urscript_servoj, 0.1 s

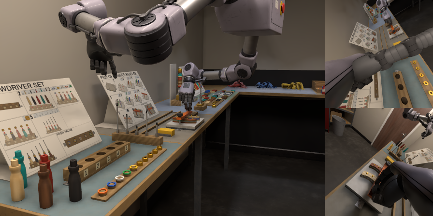R joints 10 32 72 -114 99 68, 390 -322 929, 0 0 -100, -25 97 0, 23, tips 15 26 124, 22 64 125, 5 64 125, -12 43 56, -28 41 51. L joints 7 56 108 -102 87 138, 390 329 1122, -9 15 -99, -49 85 17, 76, tips 122 -1 32, 30 -143 97, 5 -40 64, -11 -38 59, -27 -36 55. Torso joints 763. Base. Camera -260 1040 1196, 51 -84 -18, -86 -52 0
servoj([0.1699, 0.5594, 1.2643, -1.9926, 1.7365, 1.1812]) # right
rq_move(195) # right
set_thumb([0.015, 0.026, 0.124]) # right
set_index([0.022, 0.064, 0.125]) # right
set_middle([0.005, 0.064, 0.125]) # right
set_ring([-0.012, 0.043, 0.056]) # right
set_little([-0.028, 0.041, 0.051]) # right
servoj([0.1285, 0.9751, 1.8840, -1.7805, 1.5235, 2.4060]) # left
rq_move(53) # left
set_thumb([0.122, -0.001, 0.032]) # left
set_index([0.030, -0.143, 0.097]) # left
set_middle([0.005, -0.040, 0.064]) # left
set_ring([-0.011, -0.038, 0.059]) # left
set_little([-0.027, -0.036, 0.055]) # left
set_torso([0.763])
set_base([0.000, 0.000, 0.0000])

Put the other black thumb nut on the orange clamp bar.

servoj([0.1723, 0.5590, 1.2578, -1.9944, 1.7357, 1.1768]) # right
rq_move(234) # right
set_thumb([0.016, 0.044, 0.119]) # right
set_index([0.022, 0.058, 0.123]) # right
set_middle([0.005, 0.053, 0.121]) # right
set_little([-0.028, 0.040, 0.051]) # right
set_index([0.031, -0.143, 0.097]) # left
set_ring([-0.011, -0.037, 0.059]) # left
set_little([-0.027, -0.035, 0.055]) # left
